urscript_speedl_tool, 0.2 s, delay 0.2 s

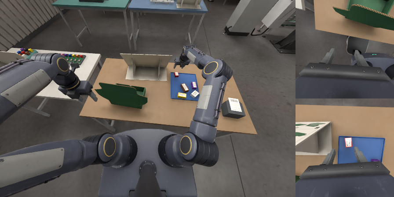R 277 632 687, -1 95 32, 100 0 3, 61. L -308 444 251, 0 100 0, 100 0 -1, 65. Base. Head 0 60. Camera 775, 0 87 50, 100 0 0

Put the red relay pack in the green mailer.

speedl(in_tool([-0.013, 0.019, 0.052, 0.00, 0.00, 0.00]), a=5) # right
rq_move(114) # right
speedl(in_tool([-0.002, 0.001, -0.001, 0.00, 0.00, 0.00]), a=5) # left
rq_move(105) # left
set_base([0.000, 0.000, 0.00])
set_head([0.00, 0.00])
